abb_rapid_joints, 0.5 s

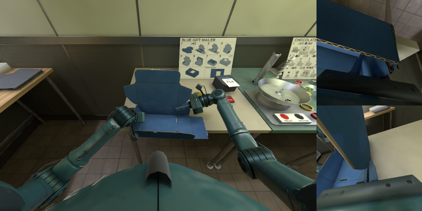R joints 34 17 -14 66 88 -88 101, 533 -107 60, 0 92 -40, 100 -2 -4, 2. L joints 23 22 -42 114 9 -87 48, 483 113 32, 58 -4 -81, -1 100 -5, 35. Torso joints 406. Base. Head 0 46. Camera 110 0 515, 70 0 -72, 0 -100 0
T_ROB_R: MoveAbsJ [34.2,17.3,-13.9,65.5,88.2,-88.0,100.9], vmax, fine, tool0;
T_ROB_R: g_MoveTo 2.4;
T_ROB_L: MoveAbsJ [22.9,22.5,-42.0,113.7,8.9,-87.4,48.2], vmax, fine, tool0;
T_ROB_L: g_MoveTo 34.7;
Set_torso [406.1];
Set_base [0.0,0.0,0.0];
Set_head [0.0,45.7];

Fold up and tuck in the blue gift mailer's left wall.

T_ROB_R: MoveAbsJ [34.5,17.2,-14.0,64.9,88.3,-88.4,100.2], vmax, fine, tool0;
T_ROB_R: g_MoveTo 0.0;
T_ROB_L: MoveAbsJ [26.3,22.5,-41.8,110.0,14.3,-90.0,42.7], vmax, fine, tool0;
T_ROB_L: g_MoveTo 9.4;
Set_base [-0.1,-0.1,0.0];
